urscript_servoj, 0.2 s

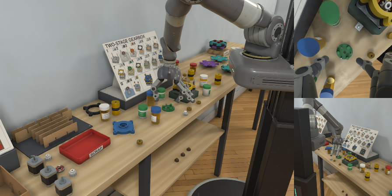R joints -40 61 -57 132 72 55 80, 428 -84 64, 0 0 -100, -100 -7 0, 83, tips 0 -55 176, 30 122 159, 0 51 178, -30 121 160. Torso joints 892. Base. Camera 363 1117 647, 13 -89 -44, -99 -15 1
servoj([-0.6952, 1.0639, -0.9910, 2.3044, 1.2622, 0.9575, 1.3884])
rq_move(116)
set_thumb([0.000, -0.055, 0.176])
set_index([0.030, 0.122, 0.159])
set_middle([0.000, 0.051, 0.178])
set_ring([-0.030, 0.121, 0.160])
set_torso([0.892])
set_base([0.000, 0.000, 0.0000])

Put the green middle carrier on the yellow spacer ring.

rq_move(130)
set_thumb([0.000, -0.051, 0.176])
set_index([0.030, 0.125, 0.156])
set_middle([0.000, 0.047, 0.178])
set_ring([-0.030, 0.125, 0.156])
set_base([0.000, 0.000, -0.0003])
